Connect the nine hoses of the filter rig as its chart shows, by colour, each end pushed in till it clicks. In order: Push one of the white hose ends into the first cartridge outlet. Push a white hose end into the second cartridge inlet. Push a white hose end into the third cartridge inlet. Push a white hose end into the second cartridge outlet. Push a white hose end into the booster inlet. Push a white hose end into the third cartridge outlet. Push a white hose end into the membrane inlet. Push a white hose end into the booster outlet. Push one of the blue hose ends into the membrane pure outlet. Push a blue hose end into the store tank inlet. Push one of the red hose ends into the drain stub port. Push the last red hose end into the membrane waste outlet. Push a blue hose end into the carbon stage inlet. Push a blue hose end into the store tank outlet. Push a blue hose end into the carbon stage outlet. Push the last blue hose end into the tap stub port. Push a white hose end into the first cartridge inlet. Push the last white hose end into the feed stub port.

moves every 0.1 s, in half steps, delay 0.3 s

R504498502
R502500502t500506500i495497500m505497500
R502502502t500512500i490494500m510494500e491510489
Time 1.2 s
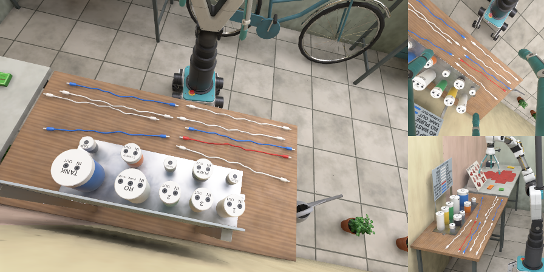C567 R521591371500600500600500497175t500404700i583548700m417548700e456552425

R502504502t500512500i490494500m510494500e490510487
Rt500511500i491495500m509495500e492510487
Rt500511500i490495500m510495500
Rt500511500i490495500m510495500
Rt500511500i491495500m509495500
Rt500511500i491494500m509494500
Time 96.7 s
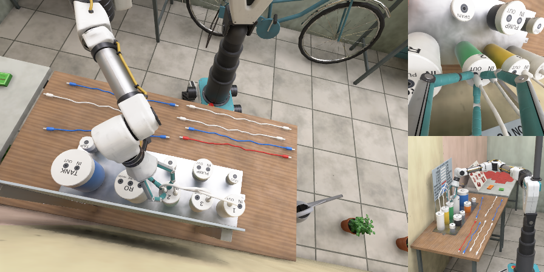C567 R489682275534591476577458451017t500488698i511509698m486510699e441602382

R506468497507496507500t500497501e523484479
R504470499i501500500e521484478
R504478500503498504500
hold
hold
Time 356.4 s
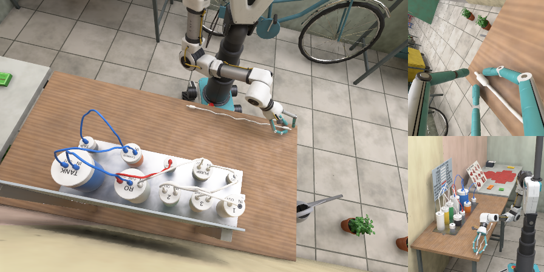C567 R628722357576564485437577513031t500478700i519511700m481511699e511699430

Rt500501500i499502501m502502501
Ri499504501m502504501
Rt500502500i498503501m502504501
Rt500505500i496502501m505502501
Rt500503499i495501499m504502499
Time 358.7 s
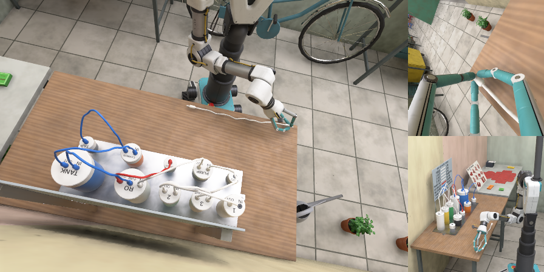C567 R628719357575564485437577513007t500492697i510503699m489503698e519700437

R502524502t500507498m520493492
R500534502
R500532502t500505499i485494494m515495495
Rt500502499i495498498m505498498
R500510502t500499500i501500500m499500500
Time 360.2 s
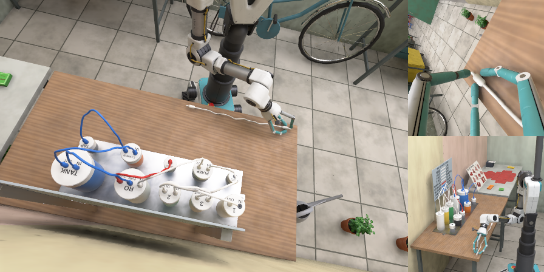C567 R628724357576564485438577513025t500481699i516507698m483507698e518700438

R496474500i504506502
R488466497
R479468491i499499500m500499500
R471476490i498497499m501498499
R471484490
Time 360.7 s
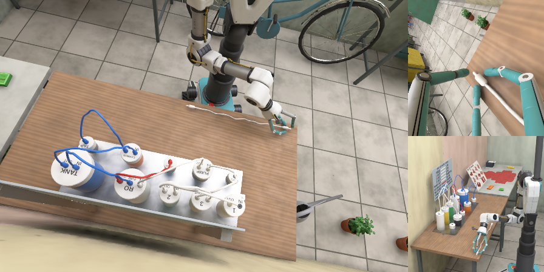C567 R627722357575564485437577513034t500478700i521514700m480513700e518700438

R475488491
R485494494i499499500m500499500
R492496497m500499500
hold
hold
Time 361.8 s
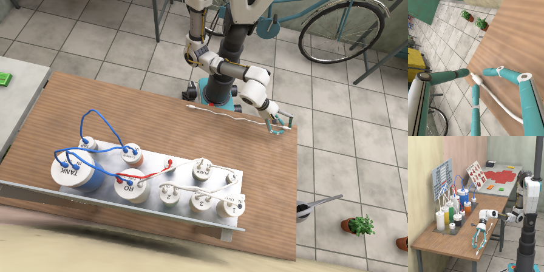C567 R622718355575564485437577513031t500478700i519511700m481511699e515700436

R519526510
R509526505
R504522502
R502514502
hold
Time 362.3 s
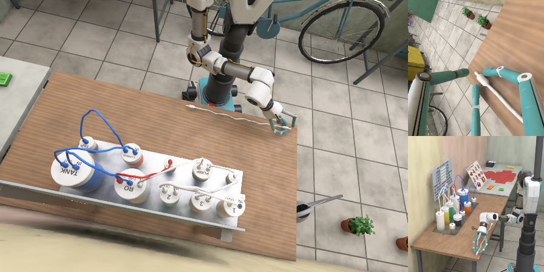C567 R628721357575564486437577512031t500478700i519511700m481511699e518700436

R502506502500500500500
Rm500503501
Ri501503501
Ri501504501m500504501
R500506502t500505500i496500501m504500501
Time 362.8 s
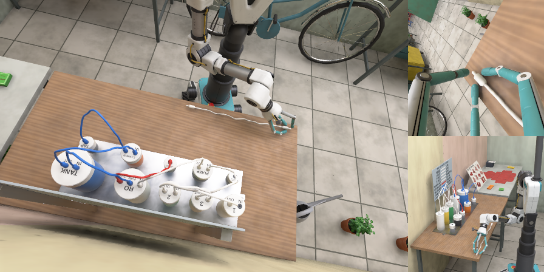C567 R628724357575564486437577511029t500478700i518508699m481508699e518700437

R498510502t500505499i495499499m505500499
R498512504t500509497i489496497m511496497
Rt500514495i483493494m517493494
Rt500514495i483493494m517493494
Rt500510497i484494494
R500500502m516494495
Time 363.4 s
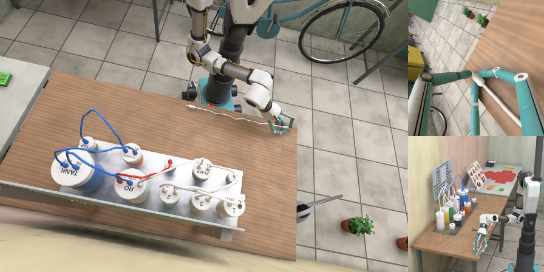C567 R628725357576564486437577512013t500486698i512504697m488504697e518700437

R500496502
R500490502
R500480502i484495494
R500470502
R502462502t500506498i483494494m517494493
R502466502
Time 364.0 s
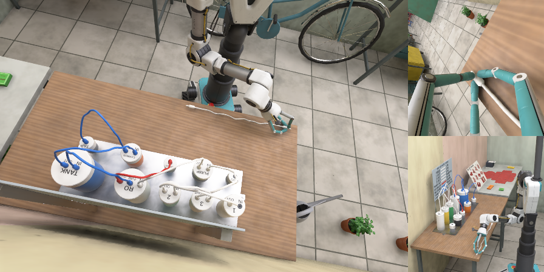C567 R628725358575564486437577512008t500491696i511503697m489503698e518700438

R502476502
hold
Rm518495493
Rt500505499
hold
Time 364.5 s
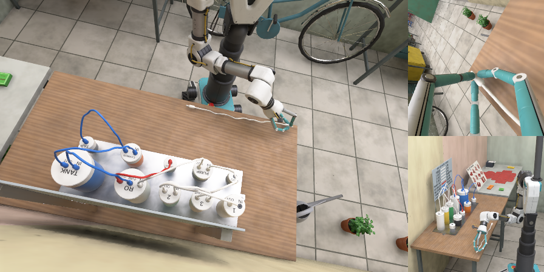C567 R628719358575564486437577512008t500491696i511504697m489503698e519700437

hold
Ri482495493
hold
hold
hold
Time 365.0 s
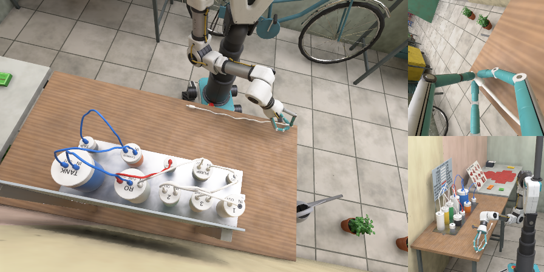C567 R628719358575564486437577512008t500491697i511504698m489504698e519700437

hold
hold
Rm519495492
hold
Ri481495493
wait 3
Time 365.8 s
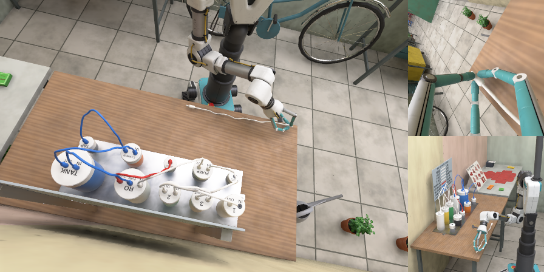C567 R628719358575564486437577512008t500491697i511504698m490504698e519700437

Rt500504499
R502490500i481496493m519495492
R500468498500498504500e501498474
R493442489501494510500m519496492
R478418469504490519500
R460408449505484527500m520496492
R446406431506480535500
R439410424505478541500
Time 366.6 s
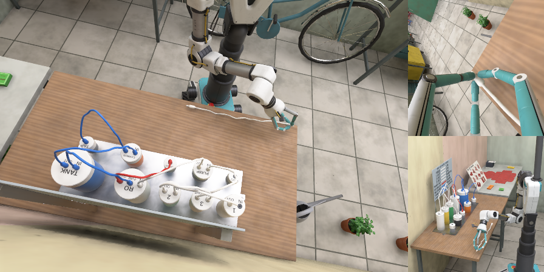C567 R627715357574565487435576511008t500492697i511504698m489504698e519700433

R437416422503476545500
R437424422503476545500
R439432424501476544500i480496493e512406356
R441440424501476544500t500503499e493396362
R441448424498474546500e465382361
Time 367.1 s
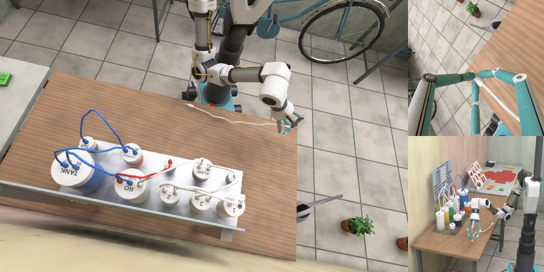C567 R616699345558581497419558504008t500492697i511505698m489505698e524690405

R441456424497476544500e450370365
R441464422495476544500e448364379
R443468420495478544500i480495492e462364397
R445470421493478543500m520496492e478368415
R447472419491478543500e494374431
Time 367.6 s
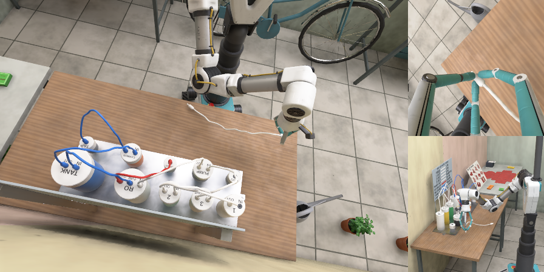C567 R602688329530595505405530488008t500492697i511505698m489505698e522669376

R450472417491476543500e507382446
R452472417489476543500t500502499e514382453
R452474416487476541500e517382460
R450472413485478540500t500502500m521496492e518382468
R446472411483478540500e519380474
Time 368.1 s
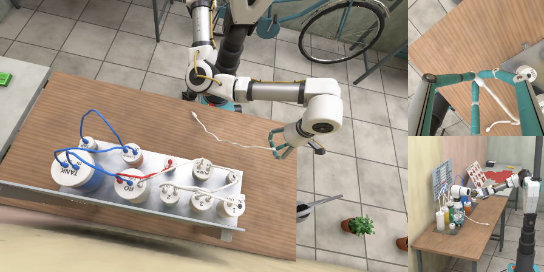C567 R588683312498600503404499472008t500492697i511505698m489505698e517643358

R445472407483478540500e528382481
R442472402481478540500m520497492e533396490
R438474400481478538500e539428497
R439476404482480534500m521497492e536460502
R442480412482482528500e528484501
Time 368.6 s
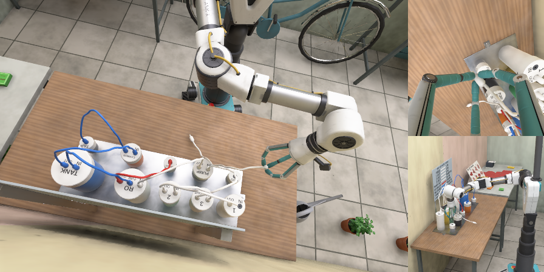C567 R576678294470595491415469458008t500492697i511505698m489505698e522618352

R447488421485486522500e524496503
R452494432488488517500t500501499
R458506446i481495492
R464516461495496505500m521498492
R473524475i480494492
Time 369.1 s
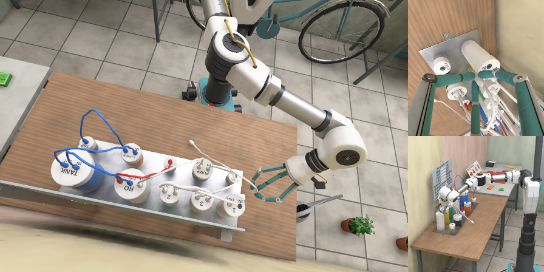C567 R562673273451584476430446453008t500492697i510505698m489505698e528608352

R482524486t500501500i481495492
R491516495i481495493
hold
hold
hold
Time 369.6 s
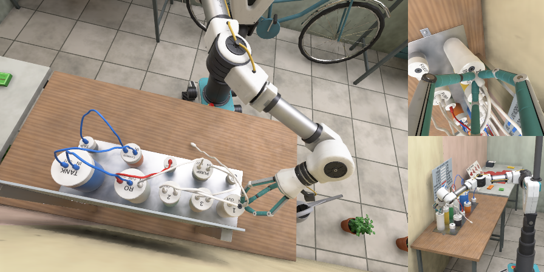C567 R554677264448581472434441452009t500491697i510505697m489505698e529611352

hold
hold
hold
R501496506
hold
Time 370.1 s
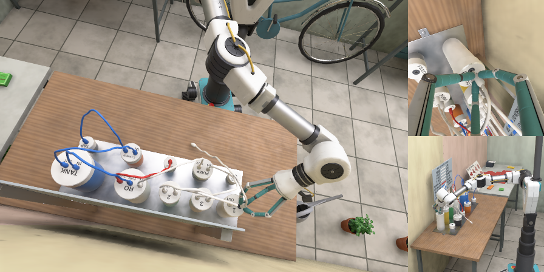C567 R554678263448581471435441452009t500491697i510505697m489505698e529612352

hold
hold
hold
hold
R498500504502500500500
R498502504504500500500
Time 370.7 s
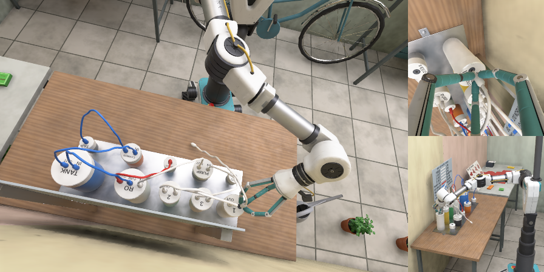C567 R554678264448581471435441452009t500491697i510505697m489505698e528611352

R498504504
R500504504
R500504502
R502504502
R502504502
R501504504
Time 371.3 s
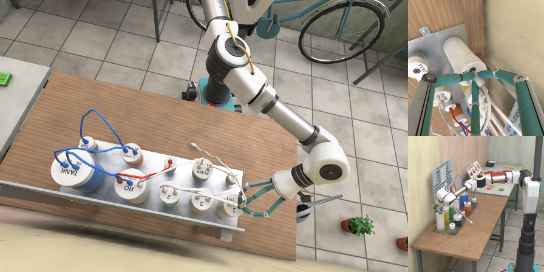C567 R553679264448581473435442451009t500491697i510505697m489505698e529612352

R501502504
hold
hold
hold
R500502504t500502500i477493491m524496491
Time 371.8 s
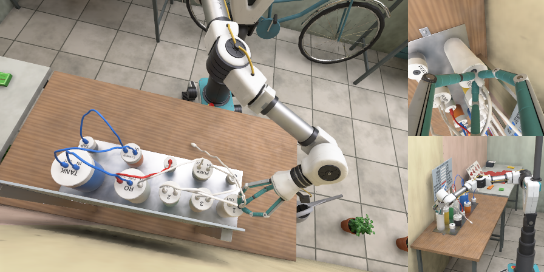C567 R553680264448581473435442451009t500491697i511505697m489505698e529613352

R500506504t500504499i476492490m525496490
R501510504
R501514504i478493491
R501514504
R500514502m524496490
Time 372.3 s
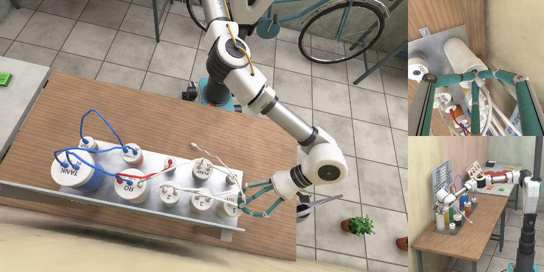C567 R553680264448581473435442451008t500492697i510505697m489505698e529613352

Rm524496490
Rt500502500
R498500504i477492491
R498496504t500501500i483494494m518495494
Ri494498498m506499498
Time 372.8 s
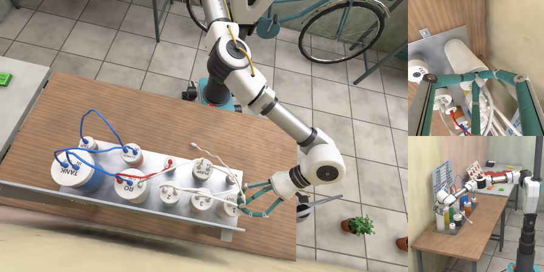C567 R554682264448581472435442452008t500493697i510506697m490505697e530614352

Rt500500499i500501500m500501500
Rt500499500i501501500m499501500
Rt500498500i501501500m499502500
hold
R500494502500502498500
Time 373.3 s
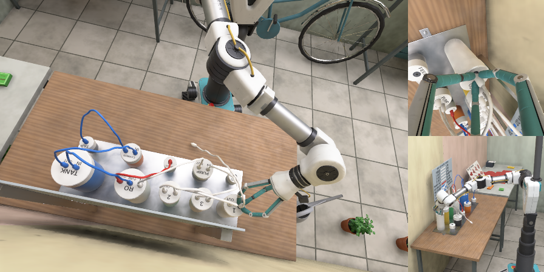C567 R553682264448581473435442451009t500492697i511506698m489505698e529614352

R496484500504506486500
R492472497507510473500
R488462497511514461500
R488460497511516457500e459470493
R492470499508512469500e472476495
R496482500504506482500t500501499i499499500m501500499
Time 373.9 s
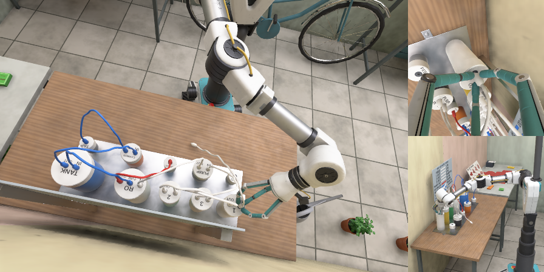C567 R553681264451583475432445452014t500490697i513507698m487507698e528613352

Rm502499499
Rt500495502i501501502m499501502
Rt500494503i499500502m500501503
R501496504i498499501m500500502
Ri496498500m504498500
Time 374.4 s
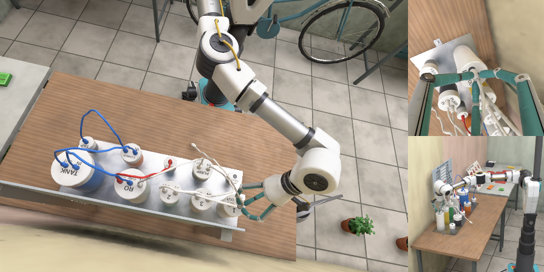C567 R552676263469593483418464455012t500489697i512506698m488506697e521608351

Ri496497500m505498500
Ri496498500m505498500
Ri496498500m505498500
Rt500504499i496498498m504498498
Rt500509497i490495496m510495496
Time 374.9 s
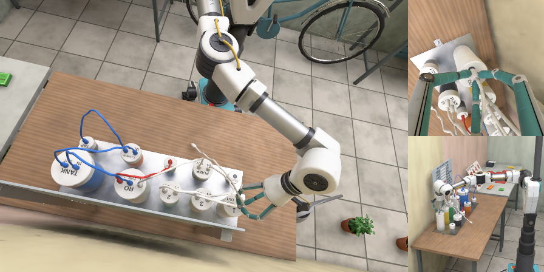C567 R552676263469593483418464455013t500484700i509505699m490505699e521608351

hold
hold
hold
R501500504
R501506504
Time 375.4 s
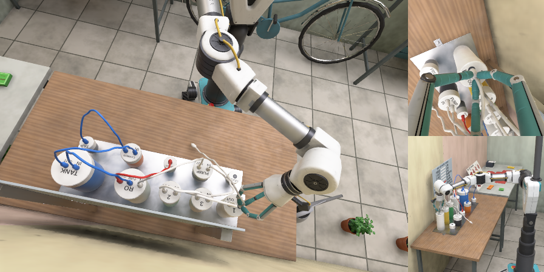C567 R552676263469593483418464455007t500488698i507504699m492504699e521608351

R503512504
R503520504
R505524505
R503528504
R503532504t500505499i490493496m510493496
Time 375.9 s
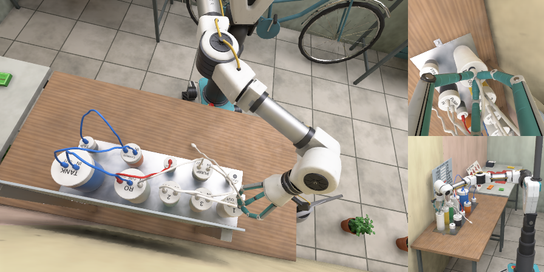C567 R552676263469593483418464455007t500488698i507504699m492504699e521608351

R503534504t500505499i489492496m512492496
R503536504t500506498i488490495m513490495
R504532502t500506498i486489494m514489494
Rt500507498i485488494m516488494
Rt500508498i483487493m517487493
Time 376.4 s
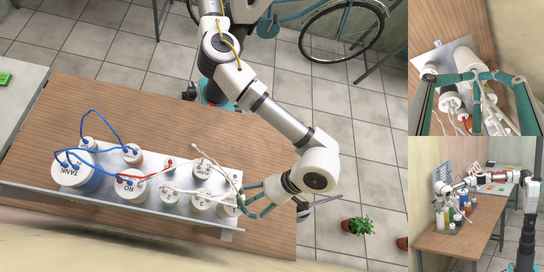C567 R553678263468593482418464456008t500491698i507507699m492507699e522610351

Rt500509497i482486492m518486492
Rt500509497i481485492m519485492
Rt500510496i480484491m521484491
R501516504t500511496i478483490m522483490
R501498504
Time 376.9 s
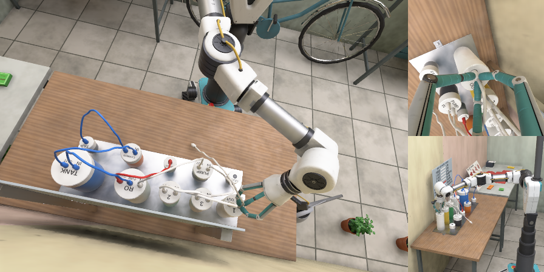C567 R553679263468593482418463456007t500492697i507508699m492509699e523610351

R501488504t500509496i481485491m519485491
R501488504t500500499i493492496m508492496
Rt500491502i506501500m495500500
Rt500487503i510504501m490504501
Rt500487503i512505501m489505501
Rt500494501i507504501m490505501
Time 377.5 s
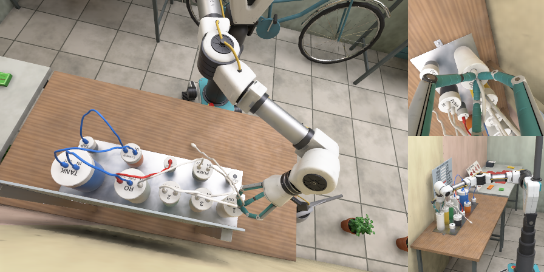C567 R553678263469593483418464455005t500492696i507506699m492506699e522610351

Rt500499500i502501500m494504500
hold
Rt500501500
Rm500501500
Rm501500500
